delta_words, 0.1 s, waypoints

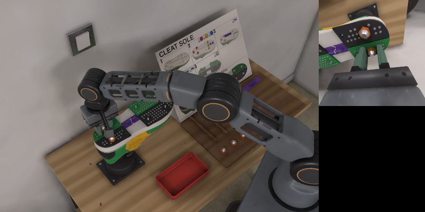R -185 890 661, 0 100 0, -84 0 -55, 27. Camera 1118, -1 77 64, 100 1 0

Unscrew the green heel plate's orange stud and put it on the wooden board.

R down 1 away 1 cw 53
